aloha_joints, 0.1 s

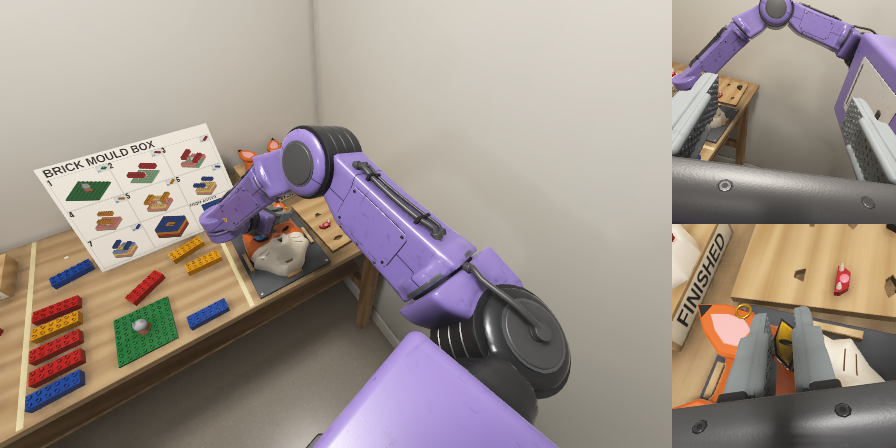R joints 108 7 21 72 65 89 111, 613 -342 117, 16 -80 -57, -98 -20 1, 18. L joints 146 106 64 121 143 90 -84, 330 259 508, 0 -100 -7, -100 0 -1, 94. Torso joints 805. Base. Head -45 48. Camera 106 -55 700, 48 -47 -74, -70 -71 0
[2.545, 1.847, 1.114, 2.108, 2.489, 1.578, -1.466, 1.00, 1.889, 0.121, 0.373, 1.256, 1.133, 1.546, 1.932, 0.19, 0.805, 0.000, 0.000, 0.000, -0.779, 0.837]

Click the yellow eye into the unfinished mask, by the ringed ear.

[2.545, 1.846, 1.113, 2.108, 2.489, 1.578, -1.466, 1.00, 1.878, 0.128, 0.374, 1.261, 1.122, 1.528, 1.954, 0.00, 0.805, 0.000, 0.000, 0.000, -0.778, 0.837]
